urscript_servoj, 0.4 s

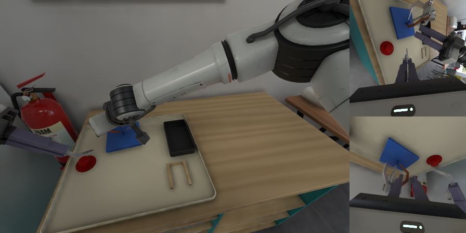R joints 114 -3 -119 87 -110 35 -108, 551 175 126, 54 46 -71, -64 77 2, 34. L joints 80 76 -76 96 130 -77 -160, 445 278 143, 5 -70 -71, 6 -71 70, 5. Torso joints 251. Base. Camera 155 -10 472, 77 -9 -63, -12 -99 0
servoj([1.9950, -0.0575, -2.0813, 1.5262, -1.9114, 0.6030, -1.8864]) # right
rq_move(187) # right
servoj([1.3934, 1.3330, -1.3251, 1.6707, 2.2619, -1.3441, -2.7860]) # left
rq_move(244) # left
set_torso([0.251])
set_base([0.000, 0.000, 0.0000])

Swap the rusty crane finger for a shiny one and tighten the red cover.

servoj([1.9234, -0.1199, -2.1019, 1.4030, -1.9033, 0.5815, -1.9249]) # right
servoj([1.3933, 1.3338, -1.3249, 1.6711, 2.2631, -1.3439, -2.7870]) # left
rq_move(255) # left
set_base([0.000, 0.000, -0.0003])
